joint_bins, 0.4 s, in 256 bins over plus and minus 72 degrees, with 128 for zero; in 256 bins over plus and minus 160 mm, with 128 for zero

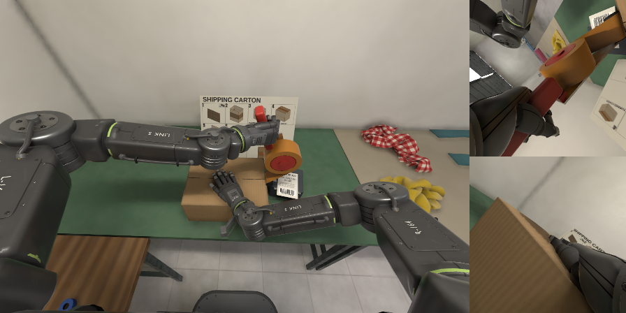R joints 58 26 -108 109 -21 -62 98, 453 47 866, 41 24 -88, 78 41 48, 25, tips 47 87 62, 22 121 81, 3 129 85, -15 122 82, -33 103 72. L joints 88 30 -100 116 -7 -35 6, 534 -85 1132, 96 -26 -11, 27 96 7, 0, tips 11 -25 107, 16 -31 89, 4 -26 70, -9 -29 69, -16 -23 66. Torso joints 779. Base. Camera 130 1 1448, 66 1 -75, 2 -100 0

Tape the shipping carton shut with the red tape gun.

128 128 128 128 128 128 128 80 129 127 129 128 128 128 128 128 128 128 128 126 128 128 128 113 139 139 131 108 136 140 0 128 128 128 128 128 128 128 128 128 127 127 128 128 128 128 128 128 128 128
